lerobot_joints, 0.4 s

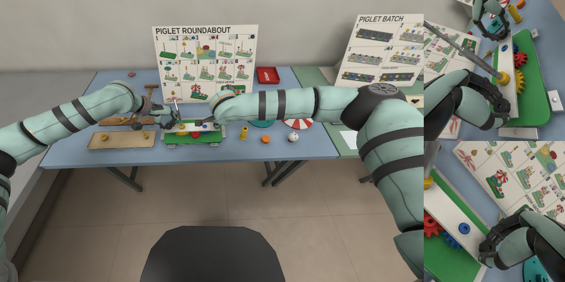R joints 91 36 -85 98 70 -84 111, 551 -8 57, -1 -1 -100, 100 10 -1, 22, tips 14 22 105, 20 56 105, 5 57 105. L joints 59 62 -51 101 96 -62 9, 541 181 56, -1 1 -100, -59 81 1, 23, tips 12 -20 105, 20 -56 105, 5 -56 105. Torso joints 192. Base. Head 1 46. Camera 171 4 517, 54 1 -84, 2 -100 0
{"right_j1.pos": 90.5, "right_j2.pos": 36.1, "right_j3.pos": -84.8, "right_j4.pos": 98.1, "right_j5.pos": 69.7, "right_j6.pos": -84.2, "right_j7.pos": 111.1, "right_grip.pos": 27, "right_thumb_x.pos": 13.5, "right_thumb_y.pos": 21.9, "right_thumb_z.pos": 104.7, "right_index_x.pos": 19.9, "right_index_y.pos": 56.1, "right_index_z.pos": 105.1, "right_middle_x.pos": 4.9, "right_middle_y.pos": 56.7, "right_middle_z.pos": 105.3, "left_j1.pos": 58.9, "left_j2.pos": 62.2, "left_j3.pos": -51.0, "left_j4.pos": 101.2, "left_j5.pos": 95.9, "left_j6.pos": -61.7, "left_j7.pos": 9.0, "left_grip.pos": 29, "left_thumb_x.pos": 12.5, "left_thumb_y.pos": -20.4, "left_thumb_z.pos": 104.5, "left_index_x.pos": 19.9, "left_index_y.pos": -56.4, "left_index_z.pos": 105.3, "left_middle_x.pos": 5.3, "left_middle_y.pos": -56.1, "left_middle_z.pos": 105.1, "t1.pos": 191.8, "forward.pos": 0.0, "left.pos": 0.0, "turn_left.pos": 0.0, "pan.pos": 1.0, "tilt.pos": 46.0}

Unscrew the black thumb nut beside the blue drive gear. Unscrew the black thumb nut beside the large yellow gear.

{"right_j1.pos": 88.5, "right_j2.pos": 43.8, "right_j3.pos": -84.4, "right_j4.pos": 93.0, "right_j5.pos": 84.5, "right_j6.pos": -46.5, "right_j7.pos": 33.7, "right_grip.pos": 6, "right_thumb_x.pos": 13.2, "right_thumb_y.pos": 33.4, "right_thumb_z.pos": 100.9, "right_index_x.pos": 18.9, "right_index_y.pos": 51.4, "right_index_z.pos": 103.7, "right_middle_x.pos": 4.9, "right_middle_y.pos": 51.8, "right_middle_z.pos": 102.8, "left_j1.pos": 60.1, "left_j2.pos": 58.8, "left_j3.pos": -55.0, "left_j4.pos": 112.9, "left_j5.pos": 65.3, "left_j6.pos": -85.4, "left_j7.pos": 87.5, "left_grip.pos": 6, "left_thumb_x.pos": 14.4, "left_thumb_y.pos": -35.2, "left_thumb_z.pos": 100.9, "left_index_x.pos": 18.9, "left_index_y.pos": -50.6, "left_index_z.pos": 103.8, "left_middle_x.pos": 5.3, "left_middle_y.pos": -50.2, "left_middle_z.pos": 102.5, "t1.pos": 192.9, "forward.pos": 0.0, "left.pos": 0.1, "turn_left.pos": 0.0, "pan.pos": 1.0, "tilt.pos": 46.0}
